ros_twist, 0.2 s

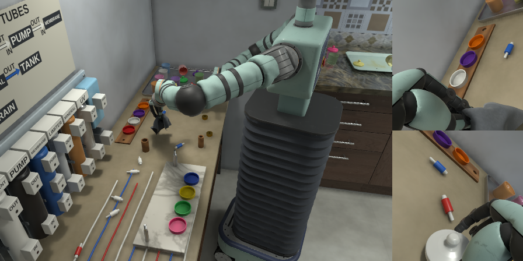R 431 -41 901, 0 1 -100, 100 1 0, 32, tips 13 9 104, 13 70 105, 5 38 52. L 488 244 986, -4 -10 -99, -95 30 1, 0, tips 14 -33 105, 22 -40 105, 5 -39 105. Base. Camera -149 1184 1727, 35 -73 -59, -90 -44 0

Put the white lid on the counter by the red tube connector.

right_twist: {linear: {x: 0.001, y: -0.074, z: -0.069}, angular: {x: 0.02, y: -0.02, z: -0.02}}
right_gripper: {position: 0.017}
right_thumb: {thumb_x: 0.000, thumb_y: 0.000, thumb_z: 0.000}
right_index: {index_x: 0.000, index_y: 0.000, index_z: 0.000}
right_middle: {middle_x: 0.000, middle_y: 0.000, middle_z: 0.000}
left_twist: {linear: {x: -0.001, y: -0.002, z: 0.001}, angular: {x: 0.00, y: 0.00, z: 0.00}}
left_gripper: {position: 0.000}
left_thumb: {thumb_x: 0.000, thumb_y: 0.000, thumb_z: 0.000}
left_index: {index_x: 0.000, index_y: 0.000, index_z: 0.000}
left_middle: {middle_x: 0.000, middle_y: 0.000, middle_z: 0.000}
cmd_vel: {linear: {x: 0.000, y: 0.000}, angular: {z: 0.00}}
